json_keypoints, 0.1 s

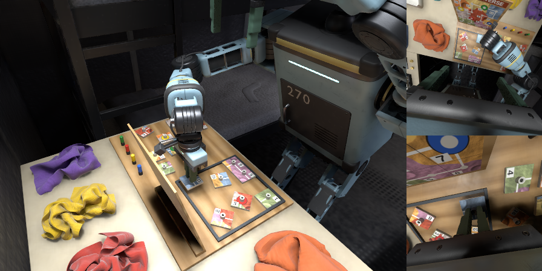R 512 -70 55, -1 1 -100, 1 -100 -1, 13. L 432 -19 479, 0 0 -100, 0 -100 0, 110. Base. Camera 786 416 637, -43 -67 -61, -84 54 1
{"right": {"points": [513.3, -71.2, 174.9, 512.0, -53.8, 55.1, 512.4, -86.6, 54.8]}, "left": {"points": [431.9, -18.8, 598.7, 431.7, -83.8, 478.7, 431.8, 46.2, 478.7]}, "base": [0.0, 0.0, 0.000]}

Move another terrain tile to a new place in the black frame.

{"right": {"points": [513.8, -71.8, 169.0, 512.9, -57.5, 49.1, 513.1, -83.9, 48.8]}, "left": {"points": [431.7, -19.0, 598.7, 431.6, -84.0, 478.7, 431.7, 46.0, 478.7]}, "base": [0.1, 0.0, 0.000]}
